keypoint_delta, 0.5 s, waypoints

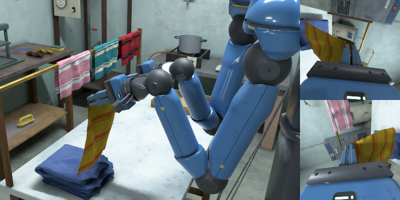R -72 401 1102, -87 35 36, 32 94 -13, 2. L -150 399 917, -84 41 35, -38 -91 16, 8. Base. Camera 759, 2 39 92, 100 -5 0

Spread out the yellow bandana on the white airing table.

R500500500501504499499496500 L500500500502504499498496501 B500500500
